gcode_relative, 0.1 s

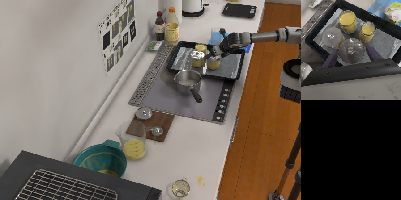R 647 -344 103, 49 -43 -76, -66 -75 0, 81. Base. Camera 386 1210 1196, 29 -68 -67, -94 -35 -6

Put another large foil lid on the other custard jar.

G91 G1 X0.0 Y-0.1 Z-4.6 A0.2 B0.1 C0.0 S80.9
